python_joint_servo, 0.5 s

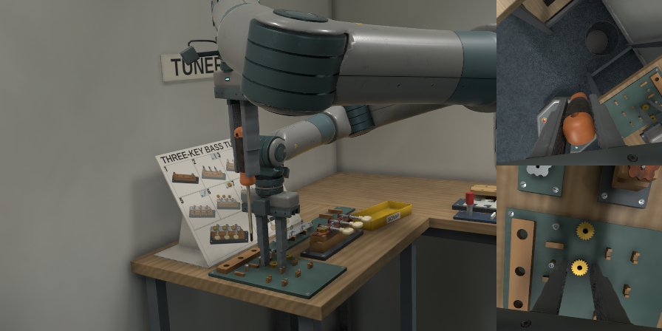R joints 74 3 -92 80 -105 85 -5, 590 89 21, 0 0 -100, -99 14 0, 34. L joints 97 62 -79 118 101 -104 111, 502 350 300, -1 -1 -100, 80 -59 0, 33. Torso joints 788. Base. Camera 67 1153 475, 47 -86 -19, -88 -46 -6
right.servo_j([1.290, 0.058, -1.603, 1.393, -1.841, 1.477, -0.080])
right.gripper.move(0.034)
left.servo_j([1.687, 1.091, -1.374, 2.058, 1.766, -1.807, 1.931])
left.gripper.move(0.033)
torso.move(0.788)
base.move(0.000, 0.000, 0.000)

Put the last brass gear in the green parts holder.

right.servo_j([1.318, 0.080, -1.587, 1.444, -1.818, 1.506, -0.059])
left.servo_j([1.688, 1.090, -1.374, 2.058, 1.767, -1.808, 1.933])
left.gripper.move(0.023)
